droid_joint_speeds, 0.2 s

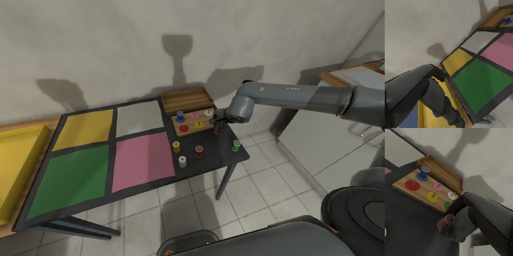R joints 63 84 -72 115 -124 54 -117, 534 -226 65, 0 0 -100, 100 -6 0, 23, tips 17 26 123, 25 65 125, 6 65 125, -13 41 58. L joints -25 50 58 135 77 -96 5, 341 501 231, 0 0 -100, -100 0 0, 96, tips 17 13 122, 29 -106 123, 6 -107 125, -18 -107 121. Torso joints 616. Base. Head -12 48. Camera 127 -16 553, 65 -14 -74, -21 -98 0

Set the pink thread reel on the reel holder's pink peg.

[0.19, 0.06, 0.14, -0.03, 0.34, 0.18, -0.22, 0.92, 0.000, 0.000, 0.000, 0.000, 0.000, 0.000, 0.000, 0.000, 0.000, -0.001, 0.004, -0.007, 0.00, 0.01, -0.01, 0.00, 0.00, 0.00, 0.00, 0.00, 0.000, 0.000, 0.000, 0.000, 0.000, 0.000, 0.000, 0.000, 0.000, 0.000, 0.000, 0.000, 0.000, 0.000, 0.000, 0.00, 0.00, 0.00]
